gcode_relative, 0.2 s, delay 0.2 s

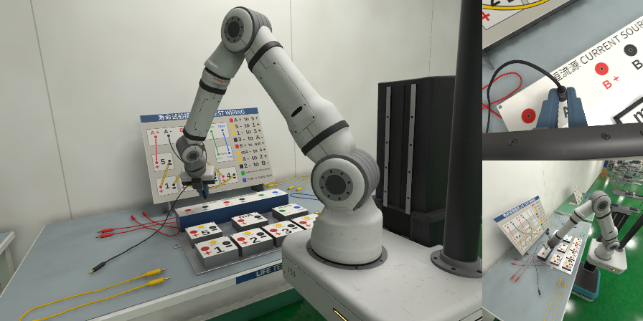R 226 -523 124, -28 -50 -82, -88 47 1, 11. Base. Camera 478 440 421, -38 -91 -19, -91 40 -7

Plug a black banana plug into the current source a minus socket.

G91 G1 X0.8 Y-0.9 Z-2.9 A0.0 B0.0 C0.0 S0.0
